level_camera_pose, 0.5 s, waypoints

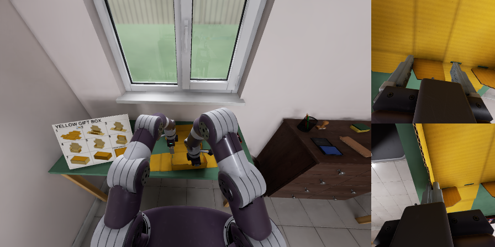R 71 705 378, 17 99 2, -7 0 100, 3. L -95 734 524, 1 100 2, 6 2 -100, 81. Base. Camera 1511, 0 69 72, 100 0 0
R518676345517599502493500600003 L476683381501600502506502400081 B500500500

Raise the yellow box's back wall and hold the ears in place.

R518678345517598501496500600000 L477679377501600500505500400080 B500499500
